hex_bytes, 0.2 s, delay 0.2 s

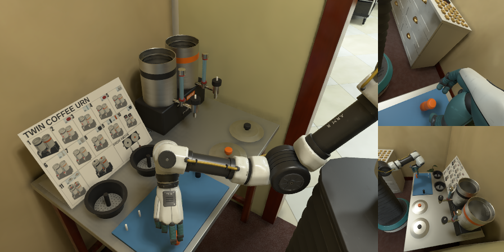R -34 742 438, 0 100 0, 9 0 -100, 48, tips 14 15 124, 24 78 125, 6 78 125, -10 40 66, -22 39 60. Base. Camera 833, 0 64 77, 100 -1 0

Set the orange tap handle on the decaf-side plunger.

8037F68BE8008008009F680583C7F37F97E57FA8007E47F38008017F38068007F3800800800
